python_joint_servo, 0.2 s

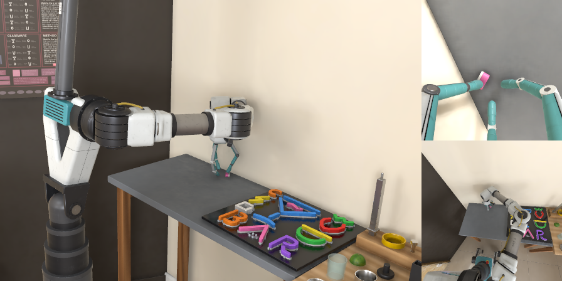R joints 94 25 -95 71 -95 72 97, 695 -33 22, 20 8 -98, -65 76 -6, 37, tips 0 -25 199, 21 13 200, -22 13 199. Torso joints 266. Base. Camera -766 -1399 833, 67 66 -32, 71 -70 5
arm.servo_j([1.640, 0.429, -1.660, 1.237, -1.665, 1.261, 1.686])
arm.gripper.move(0.037)
arm.move_thumb(0.000, -0.025, 0.199)
arm.move_index(0.021, 0.013, 0.200)
arm.move_middle(-0.022, 0.013, 0.199)
torso.move(0.266)
base.move(0.000, 0.000, 0.000)

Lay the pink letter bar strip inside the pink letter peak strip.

arm.servo_j([1.636, 0.434, -1.661, 1.242, -1.664, 1.259, 1.685])
arm.move_thumb(0.000, -0.025, 0.200)
